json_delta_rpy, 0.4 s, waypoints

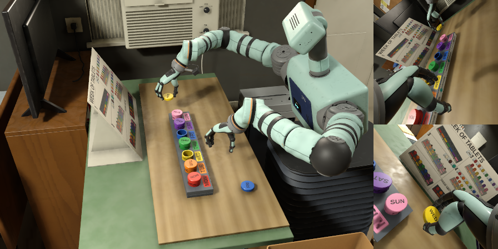R 598 -229 97, 0 0 -100, 99 14 0, 37, tips 12 13 104, 18 63 105, 3 63 105. L 465 121 95, 1 0 -100, -78 63 -1, 58, tips 12 -4 105, 18 -74 105, 3 -74 105. Base. Camera 734 1069 871, -13 -81 -57, -99 17 -1

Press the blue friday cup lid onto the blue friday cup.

{"right": {"position": {"x": -9.7, "y": 128.3, "z": 0.7}, "rotation": {"roll": -0.2, "pitch": 0.1, "yaw": 2.4}, "grip": 0.28, "thumb": {"thumb_x": 0.6, "thumb_y": 9.7, "thumb_z": -1.4}, "index": {"index_x": -0.4, "index_y": -7.6, "index_z": -1.2}, "middle": {"middle_x": 0.1, "middle_y": -3.4, "middle_z": -0.8}}, "left": {"position": {"x": -50.8, "y": 102.8, "z": -11.8}, "rotation": {"roll": 0.2, "pitch": 0.6, "yaw": -11.5}, "thumb": {"thumb_x": 0.1, "thumb_y": 0.9, "thumb_z": 0.0}, "index": {"index_x": 0.0, "index_y": -0.9, "index_z": 0.0}, "middle": {"middle_x": 0.0, "middle_y": -0.2, "middle_z": 0.0}}, "base": {"forward": -0.1, "left": 0.0, "turn_left": 0.0}}
